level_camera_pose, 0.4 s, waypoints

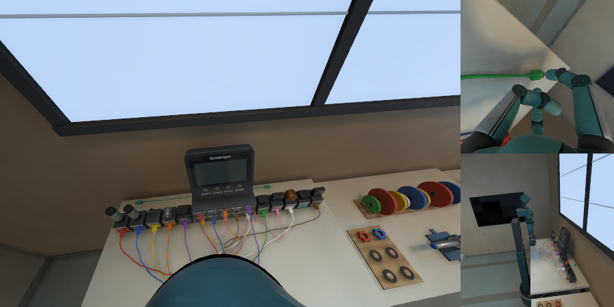R -359 822 -86, -66 73 -20, -69 -69 -22, 38, tips 0 30 106, 22 13 152, -22 13 153. Base. Head -8 45. Camera 849, 0 71 70, 100 0 0
R410705229434573480431431478038t500500500i500500500m500500500 B500500500 E500500

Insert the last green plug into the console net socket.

R410710229435573479431431478038i500501500m500499500
